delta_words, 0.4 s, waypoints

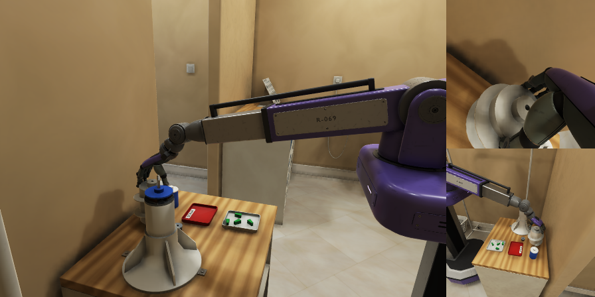R -241 432 894, 0 100 0, -96 0 29, 84, tips 15 1 123, 22 101 120, 4 100 123, -12 95 119, -28 95 102. Camera 584, 1 30 95, 100 -2 0

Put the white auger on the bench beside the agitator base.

R down 4 tipaway 0 close 14t502540494i499480503m501485500r500497501
